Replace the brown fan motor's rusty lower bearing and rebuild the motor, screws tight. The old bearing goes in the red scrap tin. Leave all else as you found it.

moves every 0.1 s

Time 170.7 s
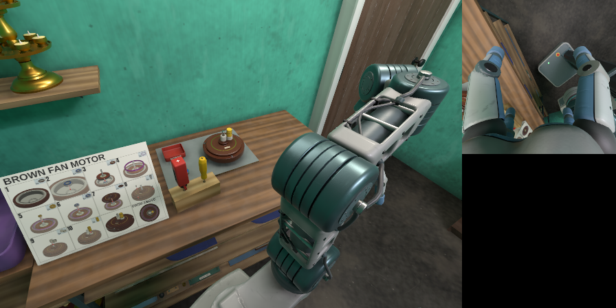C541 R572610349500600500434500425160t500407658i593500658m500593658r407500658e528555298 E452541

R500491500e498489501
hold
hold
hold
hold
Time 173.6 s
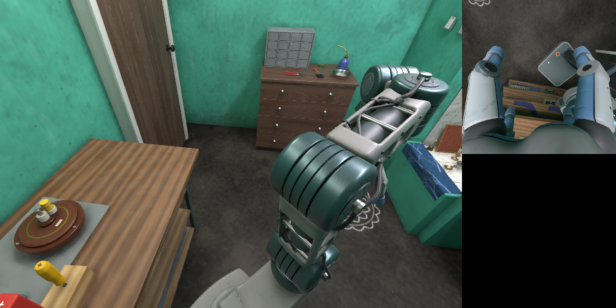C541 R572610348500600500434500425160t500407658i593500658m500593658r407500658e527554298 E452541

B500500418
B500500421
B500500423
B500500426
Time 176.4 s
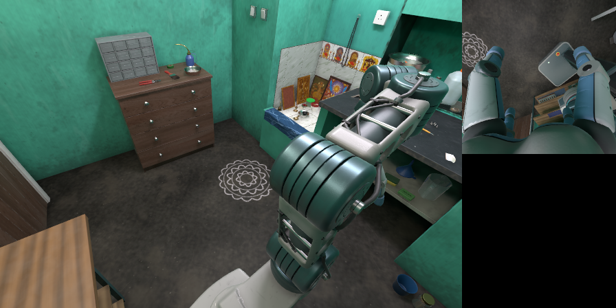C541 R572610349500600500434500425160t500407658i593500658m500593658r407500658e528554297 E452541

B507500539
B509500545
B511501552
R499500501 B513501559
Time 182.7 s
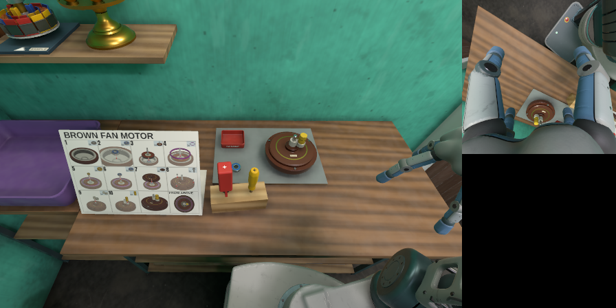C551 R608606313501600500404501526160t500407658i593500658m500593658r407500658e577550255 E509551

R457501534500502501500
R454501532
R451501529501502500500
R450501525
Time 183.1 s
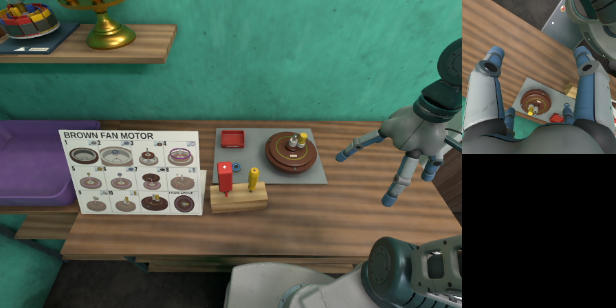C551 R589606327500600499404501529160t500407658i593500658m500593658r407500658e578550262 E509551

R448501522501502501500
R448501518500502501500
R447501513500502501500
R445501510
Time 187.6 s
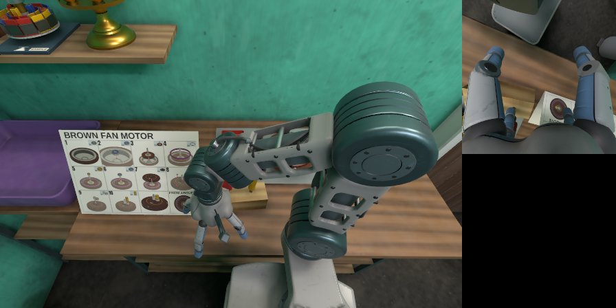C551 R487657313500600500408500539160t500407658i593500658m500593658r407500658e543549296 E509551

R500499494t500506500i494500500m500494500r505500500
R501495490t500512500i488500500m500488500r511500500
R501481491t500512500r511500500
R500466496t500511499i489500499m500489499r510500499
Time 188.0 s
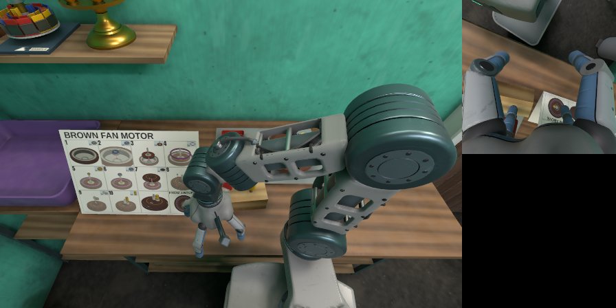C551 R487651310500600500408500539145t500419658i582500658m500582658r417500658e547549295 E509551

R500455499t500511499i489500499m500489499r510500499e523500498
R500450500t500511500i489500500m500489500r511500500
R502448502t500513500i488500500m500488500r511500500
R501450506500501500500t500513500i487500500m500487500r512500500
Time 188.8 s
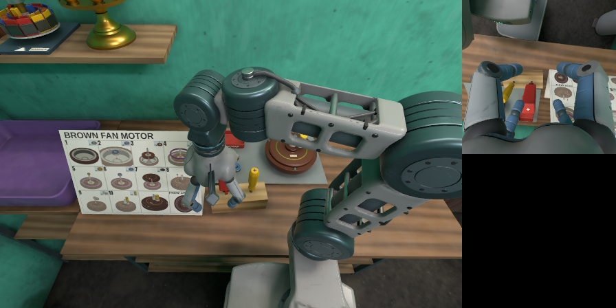C551 R489619318500600500422500563092t500446657i557500658m500557658r440500658e557550293 E509551

R509489533500533500500t500512500i488500500m500488500r512500500
R509493533500533500500t500506500i488500500m500488500r512500500
R509498534500533500500t500505500i494500500m500494500r512500500
R509502534500531500500t500503500i495500500m500495500r506500500
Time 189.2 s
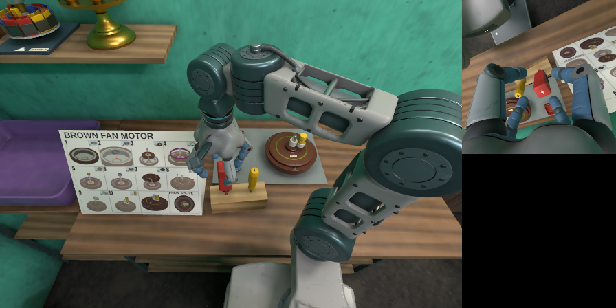C551 R494615334500600499467500594068t500457657i544500658m500544658r456500658e554549293 E509551

R508506528501526500500t500503500i496500500m500496500r505500500
R505510520501519500500t500510497i482500495m500482495r516500495
R502512510501510500500t500501499i498500499m500498499r503500499
R501512505t500499500i501500500m500501500
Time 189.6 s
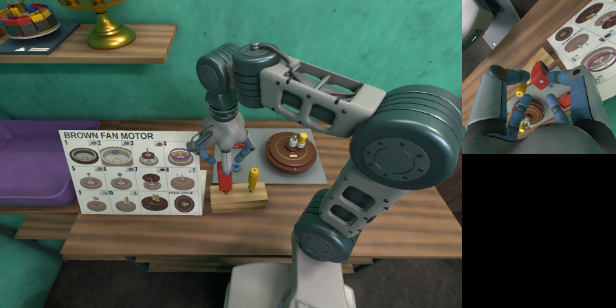C551 R496619341500600500490500599051t500464656i534500655m500534655r465500656e551549296 E509551

R501507501t500496502r494500502
hold
R500500499500500500500
hold
R500500500
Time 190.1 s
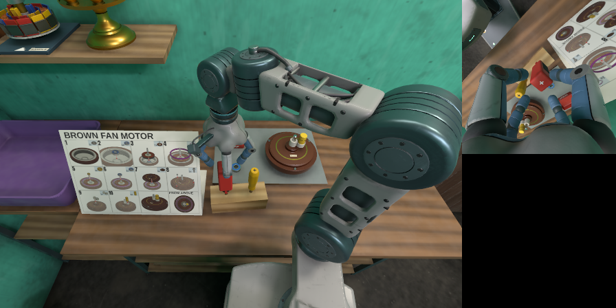C551 R496621342500600500490500599061t500460658i540500657m500540657r460500657e551549296 E509551

hold
hold
R499505502
R498512504500501500500
R498522503
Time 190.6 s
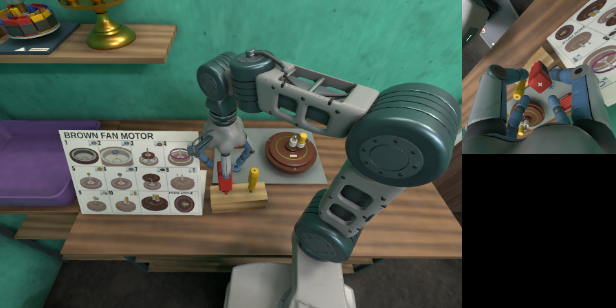C551 R495625343500600500491500600061t500460658i540500657m500540657r460500657e550549297 E509551

R499530502
R500534500500500500500
R500534500499500500500
R500526499499500499500
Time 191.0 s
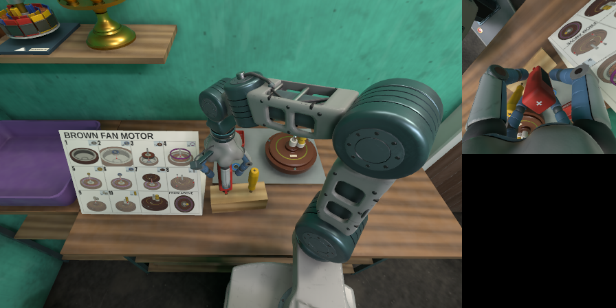C551 R495639343501600499491501600061t500460658i540500657m500540657r460500657e547549299 E509551

R501517500499500499500
R500508500
hold
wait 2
Rt500505500i496500501m500496501r505500500
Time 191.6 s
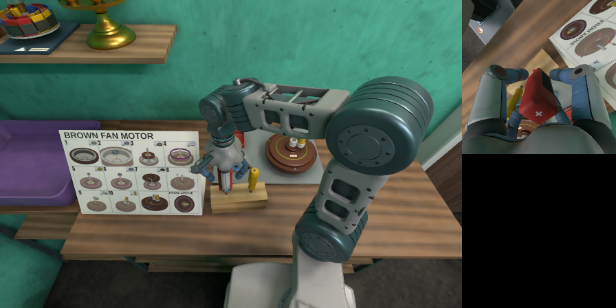C551 R495642343501600498491502600061t500460658i540500657m500540657r460500657e545550301 E509551

hold
Rt500505500i496500500m500496500r505500500
Rt500505500i494500500m500494500r505500500
Rt500505500i494500500m500494500r505500500
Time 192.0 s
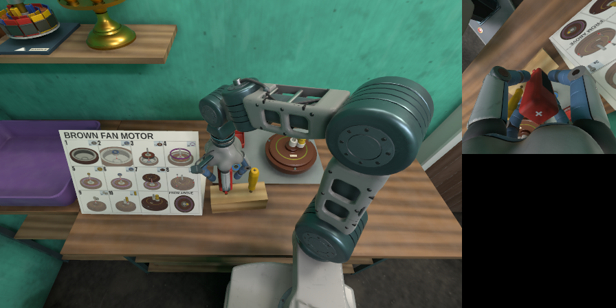C551 R495642343501600498491502600051t500466658i536500658m500536658r465500657e545550301 E509551

Rt500505500r505500500
Rt500505500i495500500m500495500r505500500
Rt500505500i494500500m500494500r505500500
Rt500501500i494500500m500494500r505500500
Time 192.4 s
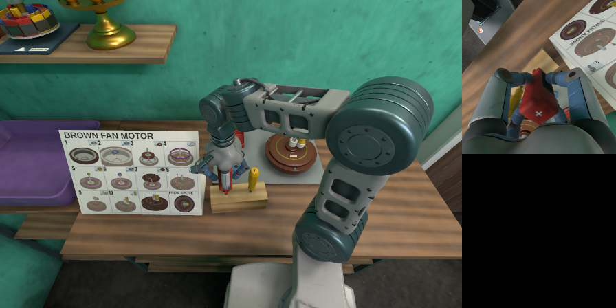C551 R495642343501600498491502600040t500471658i530500658m500530658r470500658e545550301 E509551

Rt500502499i498500499m500498499r501500499
Rt500518491i475500487m500475487r525500487
Rt500533480i454500467m500454467r546500468
Rt500542470i444500449m500444449r556500450
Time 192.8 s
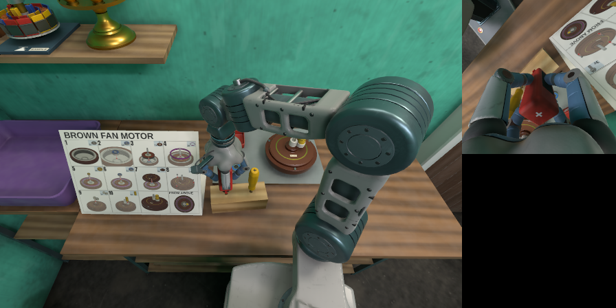C551 R495642343501600498491502600034t500474656i527500657m500527657r473500656e545550301 E509551

Ri445500450m500445450
Rt500540472r554500451
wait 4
R500498500
hold
hold
R500491500
R501483499501500501500
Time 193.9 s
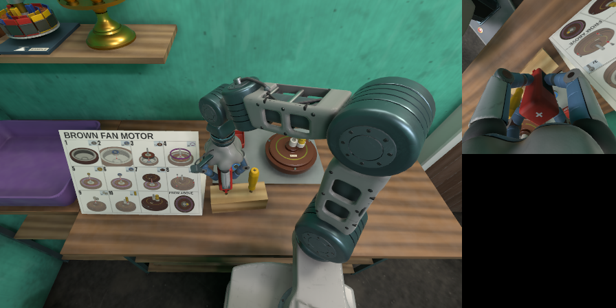C551 R495641343501600498491502600034t500474656i527500657m500527657r473500656e546550301 E509551

R501472498
R502464498501500501500
R502457501
R505457505
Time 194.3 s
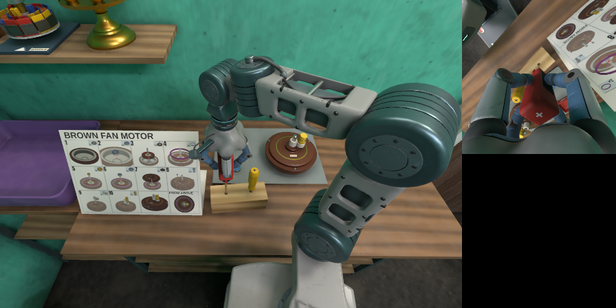C551 R496627343500600500491500600034t500474656i527500657m500527657r473500656e550549297 E509551

R515469517
R527484531
R537495538
R541499537
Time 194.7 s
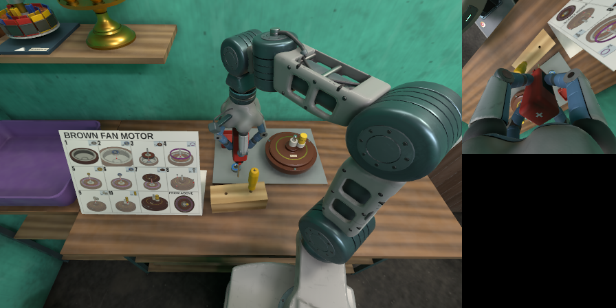C551 R508618356500600499491501600034t500474656i527500657m500527657r473500656e552549298 E509551

R545501533
R548501529e515502508
R551501524
R553501519
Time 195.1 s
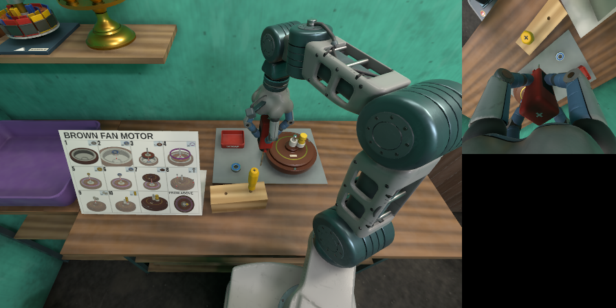C551 R529619367500600499491501600034t500474656i527500657m500527657r473500656e557550302 E509551

R554501513
R554500507
R552500502
R546500499
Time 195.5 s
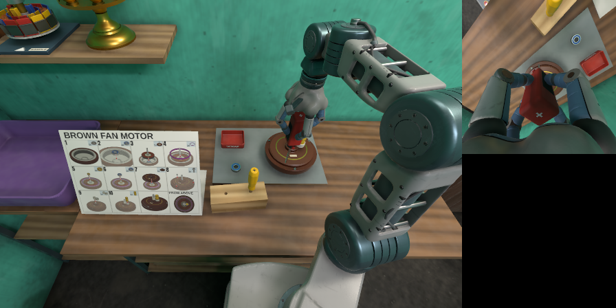C551 R551620370500600500491500600034t500474656i527500657m500527657r473500656e565550300 E509551

R534502498
R522503498
R512505499
R506506499
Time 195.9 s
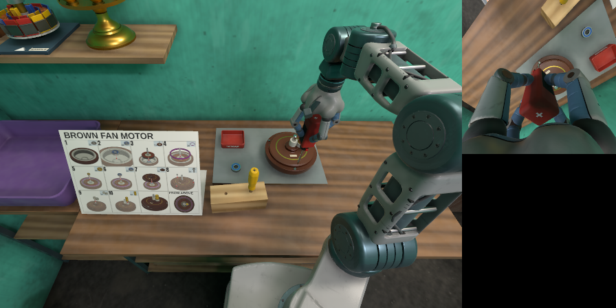C551 R560622370500600500491500600034t500474656i527500657m500527657r473500656e569550298 E509551

R502504500
hold
Rt500539473m500445449
hold
R500499499
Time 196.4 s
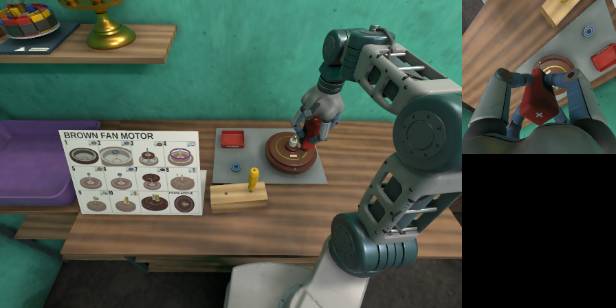C551 R560622370500600500491500600034t500474656i527500657m500527657r473500656e569550298 E509551

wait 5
R500500500
hold
hold
hold
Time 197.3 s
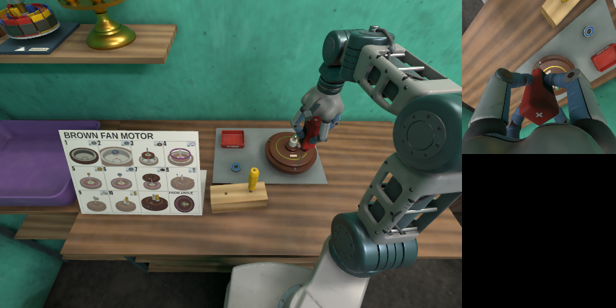C551 R561623370500600500491500600034t500474656i527500657m500527657r473500656e569550298 E509551

R499502500
R497507501
R497510501
R497510501
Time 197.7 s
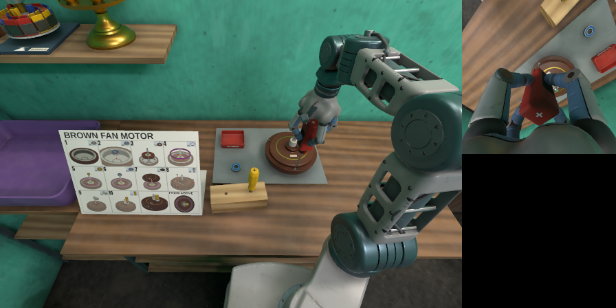C551 R560626370500600500491500600034t500474656i527500657m500527657r473500656e568550299 E509551

R499510500
R500509500
R500508500
R500508500
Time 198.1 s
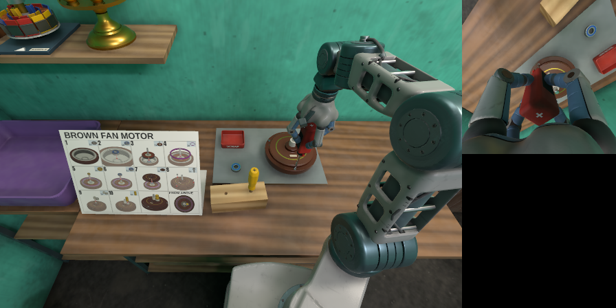C551 R559629371500600500491500600034t500474656i527500657m500527657r473500656e568550300 E509551

R500508500
Rt500540472m500445450
hold
hold
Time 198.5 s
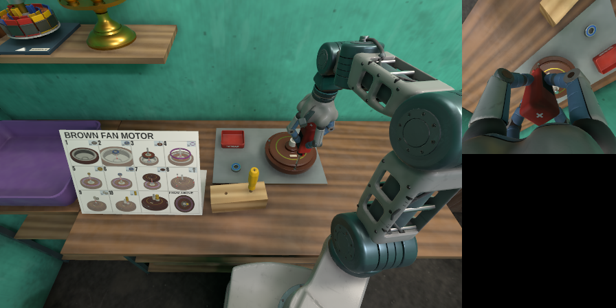C551 R559629371500600501491499600034t500474656i527500657m500527657r473500656e568550301 E509551

hold
hold
hold
hold
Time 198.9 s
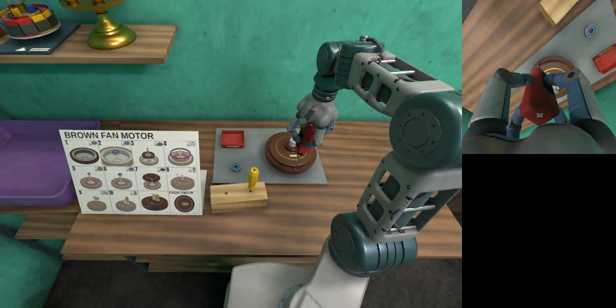C551 R559629371500600501491499600034t500474656i527500657m500527657r473500656e568550301 E509551

hold
hold
hold
R501508500
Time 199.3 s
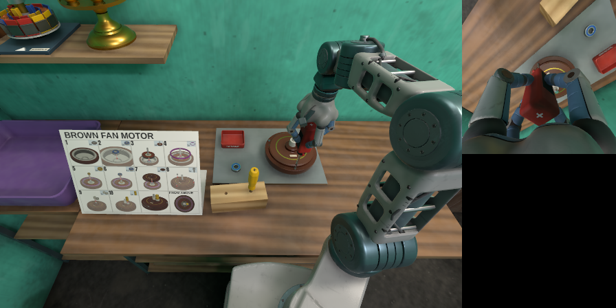C551 R559629371500600501491499600034t500474656i527500657m500527657r473500656e568550300 E509551

hold
R500508500
hold
hold
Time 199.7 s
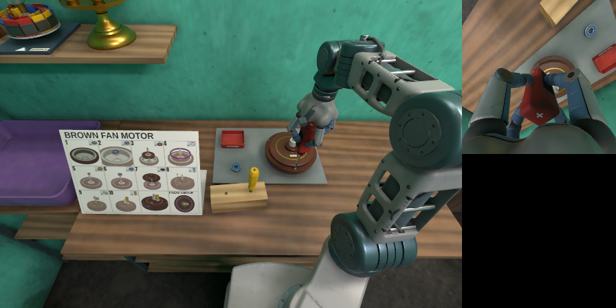C551 R559628371500600501491499600034t500474656i527500657m500527657r473500656e568550300 E509551

R501508500
R501507500
hold
hold
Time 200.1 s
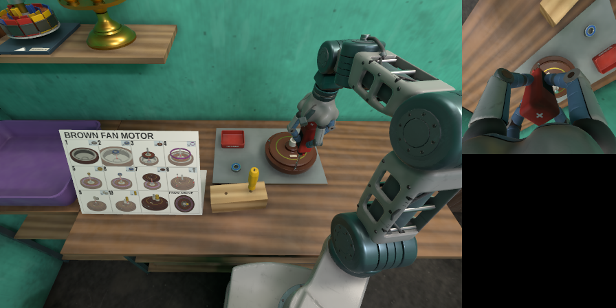C551 R559628371500600500491500600034t500474656i527500657m500527657r473500656e568550300 E509551

hold
hold
hold
hold
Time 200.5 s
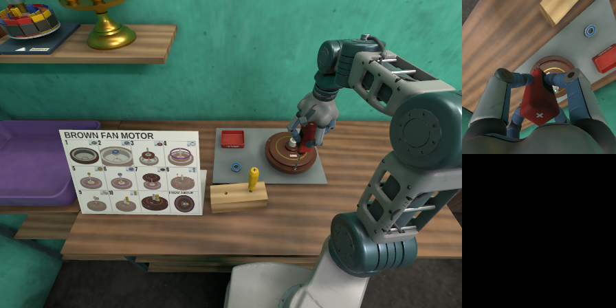C551 R559628371500600500491500600034t500474656i527500657m500527657r473500656e568550300 E509551

hold
hold
hold
hold
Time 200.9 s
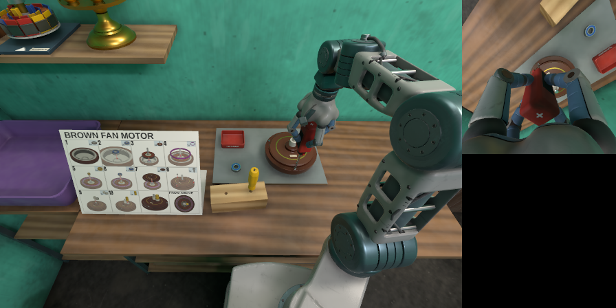C551 R559628371500600500491500600034t500474656i527500657m500527657r473500656e568550300 E509551

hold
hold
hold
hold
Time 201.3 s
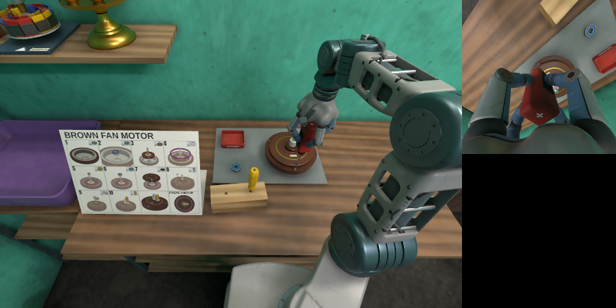C551 R559628371500600500491500600034t500474656i527500657m500527657r473500656e568550300 E509551

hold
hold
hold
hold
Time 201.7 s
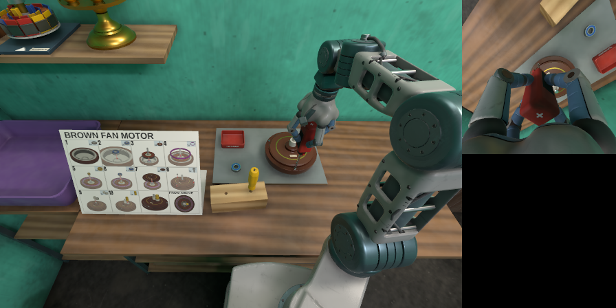C551 R559628371500600500491500600034t500474656i527500657m500527657r473500656e568550300 E509551

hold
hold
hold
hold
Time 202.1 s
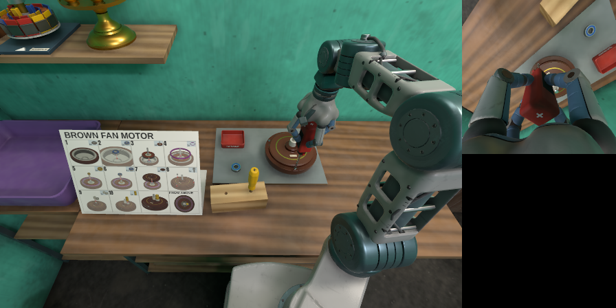C551 R559628371500600500491500600034t500474656i527500657m500527657r473500656e568550300 E509551

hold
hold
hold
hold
